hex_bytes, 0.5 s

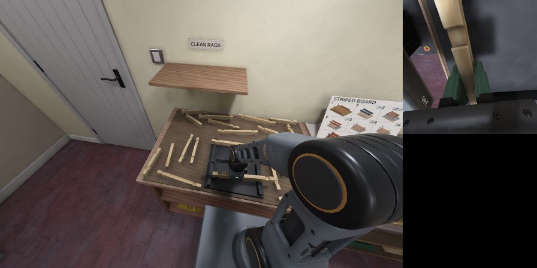R 149 606 281, 1 100 0, 10 0 99, 16. Base. Camera 1506, 0 74 67, 100 0 0

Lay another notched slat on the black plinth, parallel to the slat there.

9567978167FE7FF8BDFFF800800800
